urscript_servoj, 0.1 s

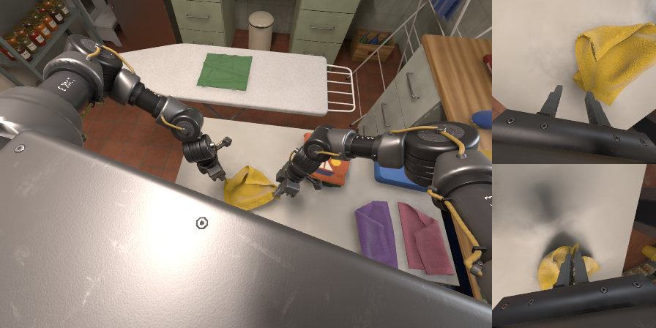R joints 67 2 -121 75 -47 6 64, 385 0 863, -29 22 -93, -95 -21 25, 4. L joints 67 39 -122 112 -38 -36 108, 373 231 885, 13 -14 -98, -65 -76 2, 44. Torso joints 944. Base. Camera 108 21 1619, 41 16 -90, 36 -93 0
servoj([1.1764, 0.0263, -2.1038, 1.3031, -0.8138, 0.1008, 1.1171]) # right
rq_move(245) # right
servoj([1.1716, 0.6811, -2.1253, 1.9470, -0.6619, -0.6214, 1.8910]) # left
rq_move(154) # left
set_torso([0.944])
set_base([0.000, 0.000, 0.0000])

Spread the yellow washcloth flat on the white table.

servoj([1.1764, 0.0269, -2.1040, 1.3042, -0.8124, 0.0987, 1.1164]) # right
rq_move(252) # right
servoj([1.1367, 0.6033, -2.0978, 1.9264, -0.7591, -0.6572, 2.1298]) # left
rq_move(147) # left
set_base([0.000, 0.000, 0.0001])
